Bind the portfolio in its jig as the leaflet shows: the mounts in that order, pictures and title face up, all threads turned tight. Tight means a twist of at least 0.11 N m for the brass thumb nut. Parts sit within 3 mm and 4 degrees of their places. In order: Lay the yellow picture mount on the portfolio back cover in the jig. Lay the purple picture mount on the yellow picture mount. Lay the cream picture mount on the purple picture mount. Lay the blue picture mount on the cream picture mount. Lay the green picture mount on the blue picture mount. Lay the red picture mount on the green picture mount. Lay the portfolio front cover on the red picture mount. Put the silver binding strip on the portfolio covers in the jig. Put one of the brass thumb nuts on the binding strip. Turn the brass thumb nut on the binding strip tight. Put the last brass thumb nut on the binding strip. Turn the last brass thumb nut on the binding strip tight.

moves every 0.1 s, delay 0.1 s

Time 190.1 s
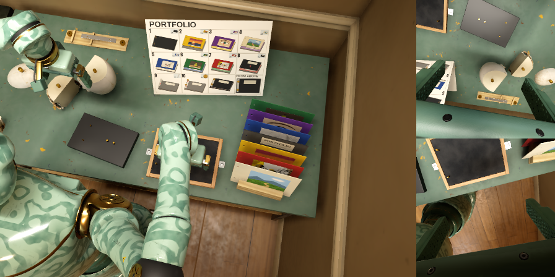C573 R482738304500600501598500479110e477663234 L406714353500600500402500521110e335673347

hold
R500497499 L500497499
R500492499e502494498 L499492498e500492496
R500486499e504487498 L499485498e499484494
R499480498501500500500e504481498 L499478498501500500500e500478492
R499475498e502478497 L500474498e501476490
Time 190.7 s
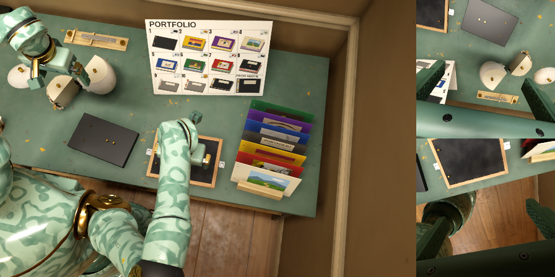C573 R483734304500600501598500479110e477661233 L406709353500600500402500521110e335670346

R499471499e501477498 L500472499e501474489
R500474500e503478499 L500476500e501476491
R500478500e504478500 L500478500e500478493
R500479500e503478500 L500478500e500478494
R500477500e503478500 L499477500e500478493
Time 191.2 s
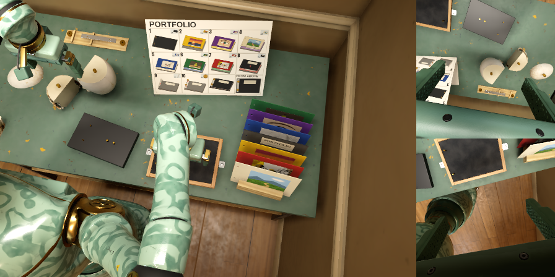C573 R482721303500600502598501479110e478649232 L406696352500600501402500521110e336657341

R500477500e503478500 L499478500e500478494
R499478500e503478500 L500478500e501478494
R500478500e503478500 L500478501e501478494
R500479500e503479501 L500479500e501479495
R500478500e503478501 L500478500e501479495
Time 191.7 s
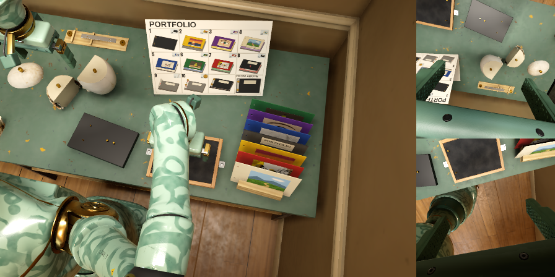C573 R483709303500600502598501479110e480637232 L406684353500600500402500521110e336645337

R499479500e503479501 L500480500e501479496
R500483500e505480502 L500483501e500481497
R500489500499500500500e505485503 L500489501e500486499
R500496501 L500496501e500494500
L500500501499500500500
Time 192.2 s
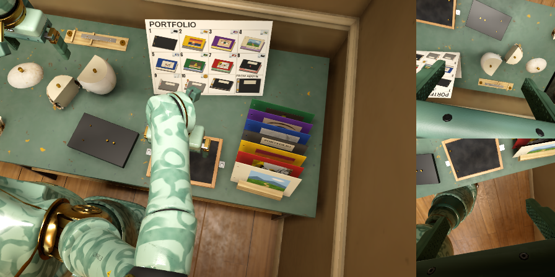C573 R483701303500600501598500479110e482627233 L406676353500600501402500521110e337635336

hold
hold
hold
hold
R501500501501501500500
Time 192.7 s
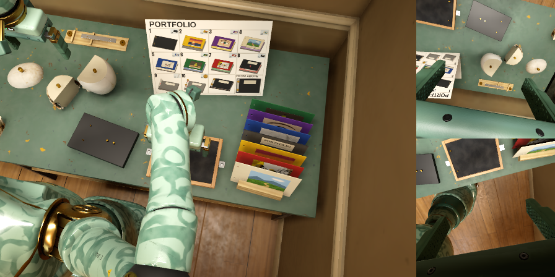C573 R483701304500600501598500479110e482627234 L406676353500600500402500521110e337635336

R505503504503502500500 L499499500
R509507508505504500500
R514511512508506500500e515514498
R518515517510507500500e520520497
R521519521513508501500e522524497
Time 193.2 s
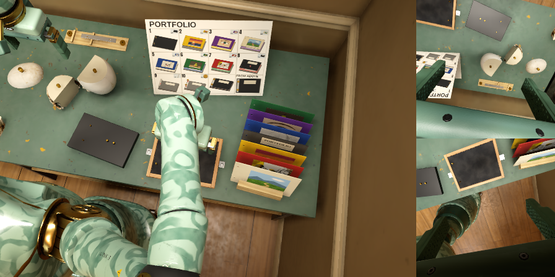C573 R487705308500600509596503473110e486630233 L406676353500600500402500521110e337635336

R523523526515510502500e524527498
R523526530517511502500e526533499
R521530533518511503500e527538501
R518533536520510504500e526542502
R513535539521509506500e525546505
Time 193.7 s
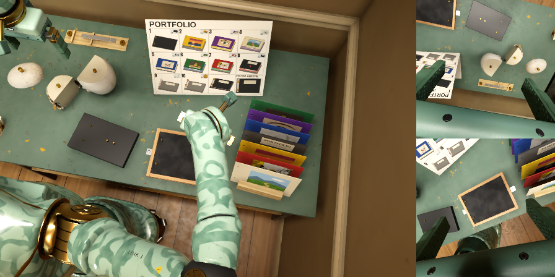C573 R499719323499593537589517458110e499645233 L406676353500600500402500521110e337635336

R504536541522507507500e523549508
R496535542523505508500e519549510
R488531541523503509500e515547512
R479526538523500510500e511545513
R471520534523497511500
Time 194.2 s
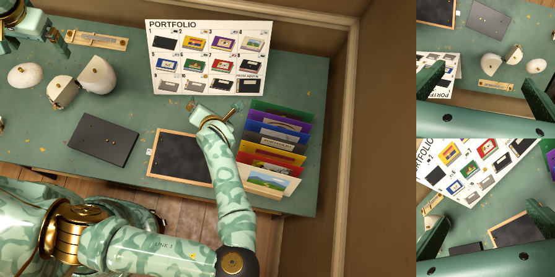C573 R498737345491572569581546463110e510670238 L406676353500600500402500521110e337635336

R465514527521494512500
R459509520520491513500
R454507512518489513500
R450506504516486514500
R449504497513484514500
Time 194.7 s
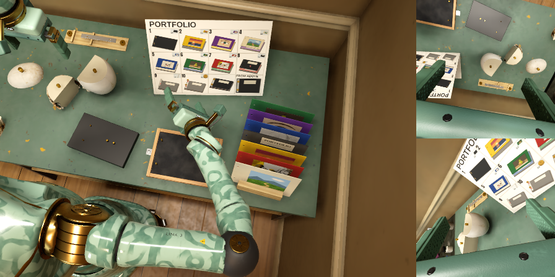C573 R478743356467540586570571494110e513690244 L406676353500600500402500521110e337636336

R447503491510482514500
R450504485507482513500
R453504482506483512500
R459503481504484510500
R466503481502486509500
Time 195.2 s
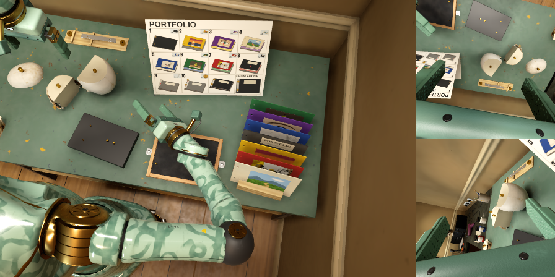C573 R452746350436516575549584525110e512701249 L406676353500600500402500521110e337636336

R473502483502488507500
R481502487501491505500
R488501491500494503500
R495500496500497501500
hold
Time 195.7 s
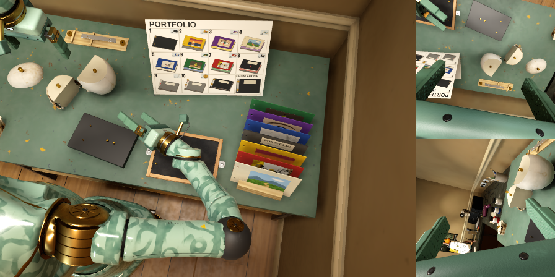C573 R441747343423508564536587533110e511705252 L406676353500600500402500521110e337636336

hold
R488508501499498501491 L498505503500496499497
R476517503498495503477 L495511507499491498492
R464524505497493505500e487534521 L492518512498487497500
R457527506496492505486 L490521514498484496494
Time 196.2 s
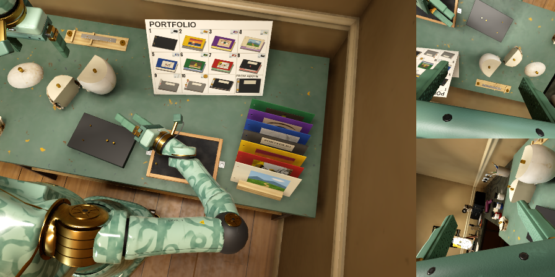C573 R435752344420506559532589534087e510710255 L405679355502600499401502513102e335637337

R451528504496491505500 L490522514497482495500
R449526503496491505487 L489523514497482496495
R447524501496491504500 L489523514497482496500
R445522499496491504487 L490524514497482496495
R445519497496491503500 L490523514497482496500
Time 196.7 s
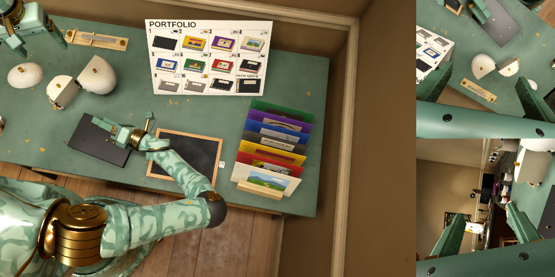C573 R408766346411502545518593531047e499728270 L399691363510599496402509480086e325645346

R445517496496491503489 L489523513497482496495
R447514495496491502500 L489523512496482497500
R450511494497492502494 L489524512496482497494
R459507494498493501500 L489524512496482497500
R470505495499495500500 L489524511496482497495
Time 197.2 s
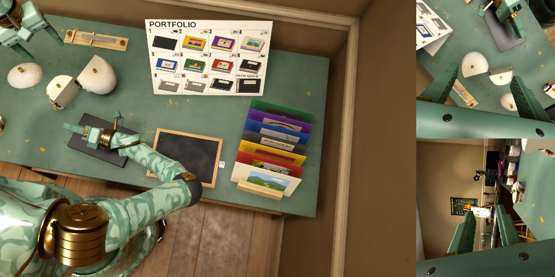C573 R380773344405499530507596528030e483740284 L394704370518598494415512449075e316654351

R484503497499497500500 L489524511496481497500
L489524511496482497495
R500500499 L489524510495482498500
L489525509495482498495
L488525509495482498500
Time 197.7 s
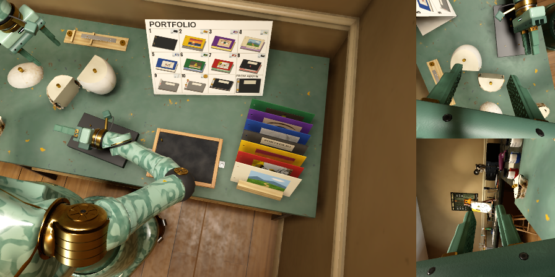C573 R375775343404499527506596527030e478742288 L388717376525597492438510423060e307664354

L488524509495482498495
L488524508495482498500
L488524508495482498495
L487525508495482498500
L487525507494482498495
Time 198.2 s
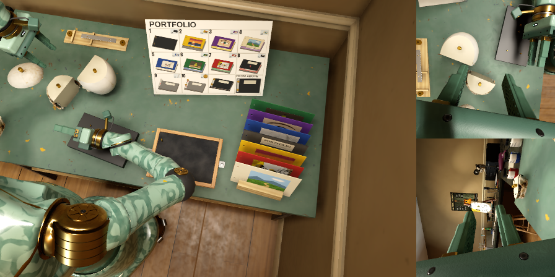C573 R375775343404499527506596527030e478742288 L382730381531595493466504406050e300674355

L487525506494482498500
L487523506495482499496
L487524506495482499500
L487524506494482499495
L486524505494482498500
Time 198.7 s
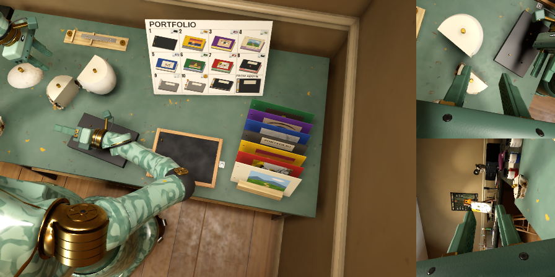C573 R375775343404499527506596527030e478742288 L375743384536593494499494400036e293683354

L486524505494482498495
L486524504494482499500
L486523504494483499495
L486522504495483499500
L488520504495485499500
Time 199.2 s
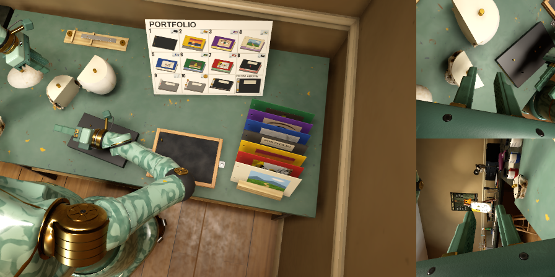C573 R375775343404499527506596527030e478742288 L368756387540591495530482406026e287691352

L490517503496488500500
L493512501497491500500
L496506500499495500500
hold
hold
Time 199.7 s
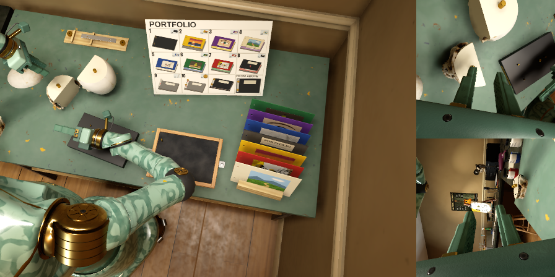C573 R375775343404499527506596527030e478742288 L364763388541591497546477414026e283696350

L500499500500500500500
hold
B501496494
B503488483
B505479471
B507471460
L503500499 B508463450
